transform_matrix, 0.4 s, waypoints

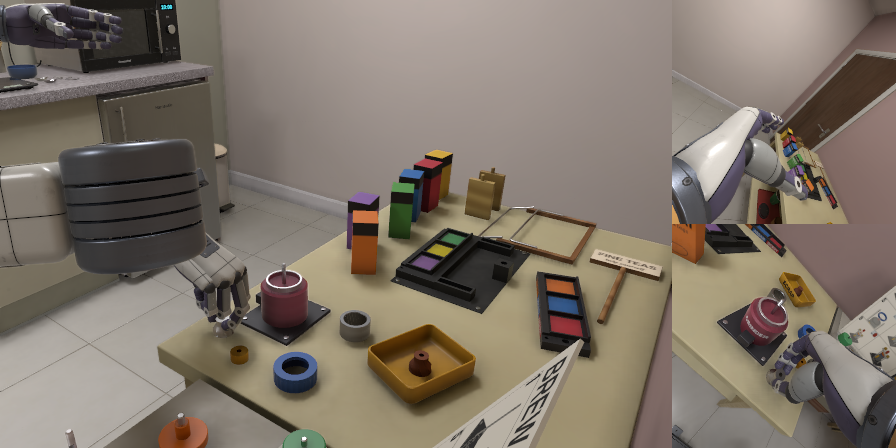R 467 -355 28, 0 0 -100, 21 -98 0, 13, tips 15 31 125, 23 60 125, 6 58 126, -10 41 66, -21 39 60. L 587 49 386, 28 -94 -17, -96 -27 -6, 96, tips 15 12 123, 21 -106 124, 4 -106 125, -13 -107 122, -28 -104 102. Camera 30 -847 471, 75 51 -42, 57 -82 2
right matrix: 0.978 0.209 0.000 0.467 0.209 -0.978 -0.003 -0.355 0.000 0.003 -1.000 0.028; gripper: 0.013; thumb: 0.015 0.031 0.125; index: 0.023 0.060 0.125; middle: 0.006 0.058 0.126; ring: -0.010 0.041 0.066; little: -0.021 0.039 0.060
left matrix: -0.011 -0.960 0.280 0.587 -0.184 -0.273 -0.944 0.049 0.983 -0.062 -0.173 0.386; gripper: 0.096; thumb: 0.015 0.012 0.123; index: 0.021 -0.106 0.124; middle: 0.004 -0.106 0.125; ring: -0.013 -0.107 0.122; little: -0.028 -0.104 0.102

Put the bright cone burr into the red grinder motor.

right matrix: 0.967 0.255 0.000 0.467 0.255 -0.967 -0.002 -0.355 -0.001 0.002 -1.000 0.031; gripper: 0.000; thumb: 0.016 0.047 0.120; index: 0.022 0.053 0.123; middle: 0.006 0.052 0.123; ring: -0.010 0.041 0.061; little: -0.020 0.039 0.056
left matrix: -0.011 -0.960 0.280 0.587 -0.184 -0.273 -0.944 0.049 0.983 -0.062 -0.174 0.386
